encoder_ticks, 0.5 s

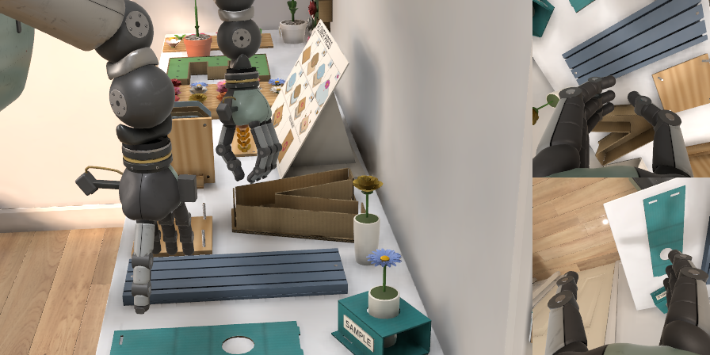R joints -36 135 21 115 -53 22 54, 474 -362 225, 0 0 -100, 0 100 0, 126, tips 0 -75 145, 23 74 147, 0 74 147, -23 74 147. L joints 95 37 -99 108 -70 2 145, 514 97 174, 7 -21 -97, -95 28 -13, 18, tips 0 19 145, 23 -17 146, 0 -17 146, -23 -17 146. Torso joints 753. Camera 776 -1331 771, -15 91 -39, 99 15 -3
1641,3582,2284,3354,1441,2298,2668,126,0,-75,145,23,74,147,0,74,147,-23,74,147,3130,2464,926,3280,1247,2072,3694,18,0,19,145,23,-17,146,0,-17,146,-23,-17,146,753

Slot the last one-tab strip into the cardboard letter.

1640,3581,2284,3354,1441,2298,2668,126,0,-75,145,23,74,147,0,74,147,-23,74,147,3129,2461,930,3294,1243,2072,3700,18,0,19,145,23,-16,146,0,-16,146,-23,-17,146,753
